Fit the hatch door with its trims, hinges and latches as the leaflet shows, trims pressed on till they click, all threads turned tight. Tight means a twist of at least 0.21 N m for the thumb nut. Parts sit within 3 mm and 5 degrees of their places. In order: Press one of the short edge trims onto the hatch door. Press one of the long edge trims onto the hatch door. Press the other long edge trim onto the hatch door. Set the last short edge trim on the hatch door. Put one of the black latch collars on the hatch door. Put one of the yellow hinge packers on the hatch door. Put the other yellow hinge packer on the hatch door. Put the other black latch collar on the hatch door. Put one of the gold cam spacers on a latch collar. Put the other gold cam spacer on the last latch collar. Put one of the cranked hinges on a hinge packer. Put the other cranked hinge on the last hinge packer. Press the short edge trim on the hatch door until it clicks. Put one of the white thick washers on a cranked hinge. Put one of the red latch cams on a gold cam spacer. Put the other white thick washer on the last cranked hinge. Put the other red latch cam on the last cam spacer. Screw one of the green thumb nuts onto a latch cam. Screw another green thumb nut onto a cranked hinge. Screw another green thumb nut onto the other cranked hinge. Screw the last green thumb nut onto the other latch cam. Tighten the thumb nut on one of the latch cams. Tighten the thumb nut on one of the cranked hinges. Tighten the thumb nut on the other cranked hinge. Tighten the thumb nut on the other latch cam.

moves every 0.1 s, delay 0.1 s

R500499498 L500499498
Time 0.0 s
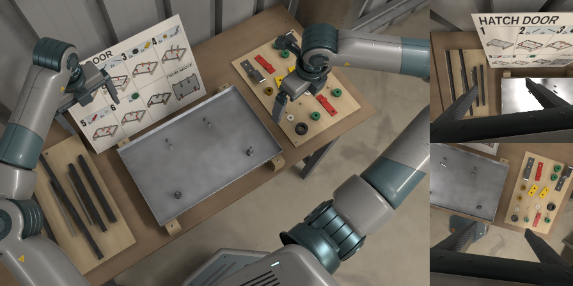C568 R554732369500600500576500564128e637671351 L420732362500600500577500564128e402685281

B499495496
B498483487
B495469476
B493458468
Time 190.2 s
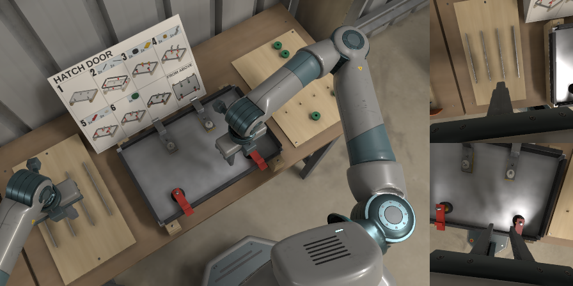C568 R522764347500600500583501556043e596707395 L404762301500600500585500553000e385704219

R564510542501500500503
R564511542
R564512542e586508475
R563513542e580505470
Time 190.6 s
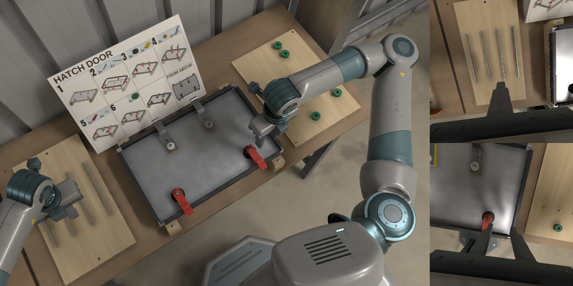C568 R545768362499600500583501556046e628712389 L404762301500600500585500553000e385704219

R562515541e575505466 Le500502504
R562517541e567505463
R561518540e561504462 Le499501502
R557519537
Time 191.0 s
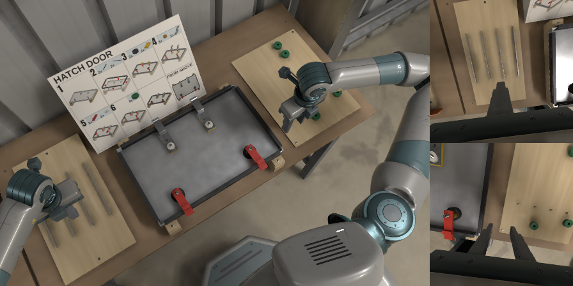C568 R563772375499600500583501556046e648713380 L404762302500600500585500553000e385704219

R550520533
R540520527
R529519520
R517513511
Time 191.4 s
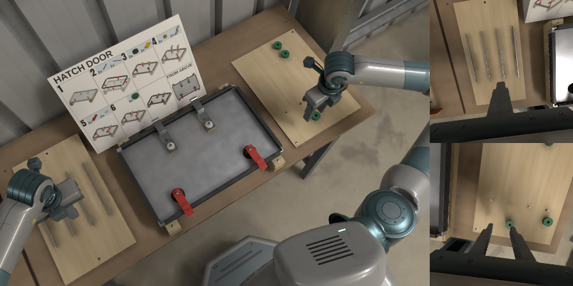C568 R581780387499600500583501556046e665714368 L404762301500600500585500553000e385705219

hold
hold
hold
hold
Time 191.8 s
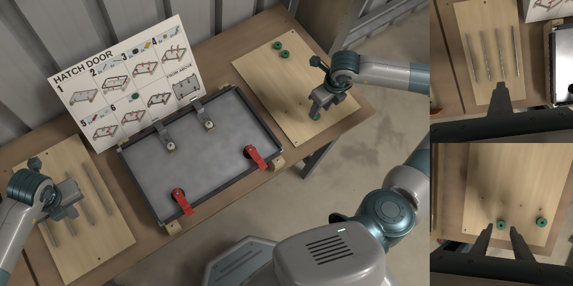C568 R586783390500600500583500556046e667714365 L404762302500600500585500553000e385705219

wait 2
R499500499
hold
R499500499
hold
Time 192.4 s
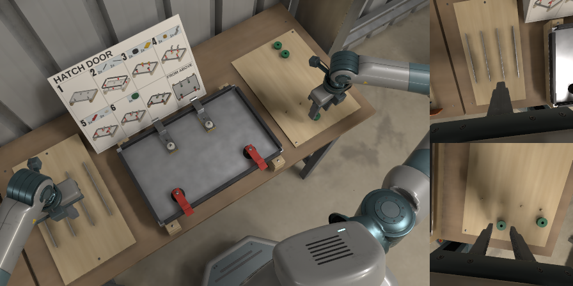C568 R585783390500600500583500556046e667714365 L404762302500600500585500553000e385705219

hold
R500507499500501500500
R500514499499501499500
R500519499
R500518500
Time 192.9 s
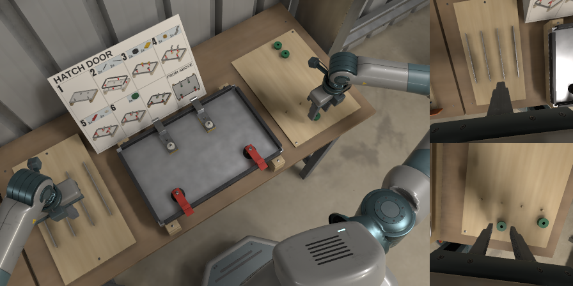C568 R585786390500600500583500555046e666715366 L404762301500600500585500553000e385705219

R500515500
R500510499
R500506498
hold
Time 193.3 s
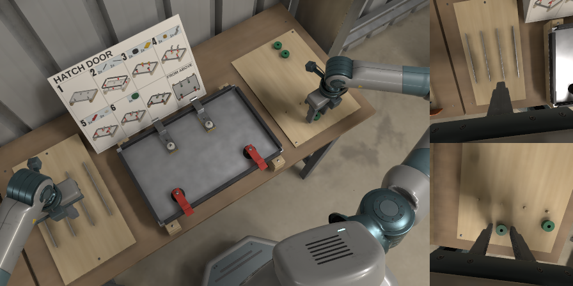C568 R585791390501600499583500555046e666716366 L404762302500600500585500553000e385705219

hold
R500499499500500501460
R500499499500500501460
R500499500500500500469
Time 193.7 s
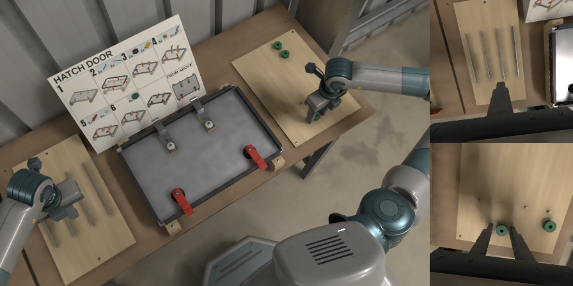C568 R585792390500600499583500555028e666717366 L404762302500600500585500553000e385705219

hold
hold
R501499499
hold
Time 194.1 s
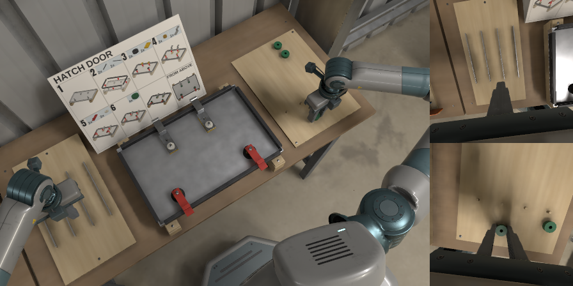C568 R585792390500600499583500555028e666717366 L404762302500600500585500553000e385705219

hold
hold
R500499499
hold
R501499499
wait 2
R495486495
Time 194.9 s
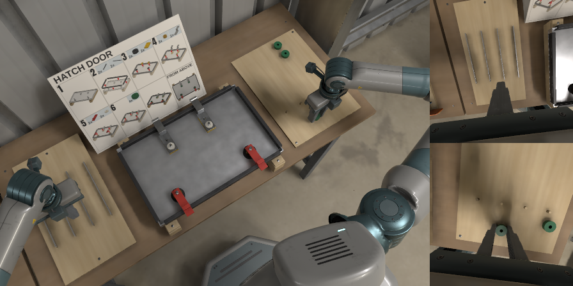C568 R585792390500600499583500555028e666717366 L404762302500600500585500553000e385705219

R487473491
R471463482
R458462473500500500500e467495528
R447466465e453494536
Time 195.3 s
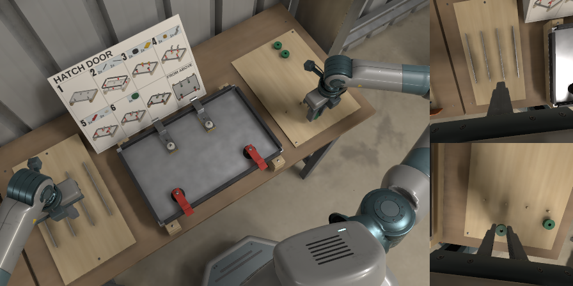C568 R581785388500600500583500555028e664716368 L405762302500600500585500553000e385705219

R442471462
R439476460
R438480459500501500500
R438483459
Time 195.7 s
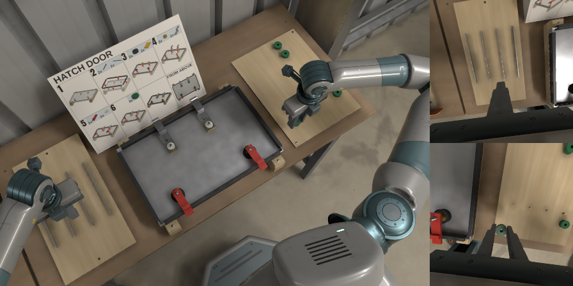C568 R559774374501600500583499555028e639714385 L404762302500600500585500553000e385705219

R437485459e418493529 Le500501502
R437487458e415491524
R436488458e412491517
R436490458e412491511
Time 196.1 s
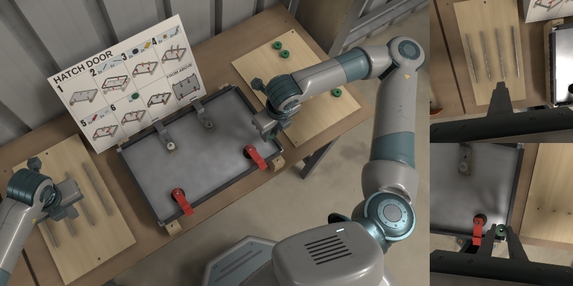C568 R539769362501600500584499555028e617712393 L404762302500600500585500553000e385705219

R436491458
R437492458500501501500
R437494458
R437495459
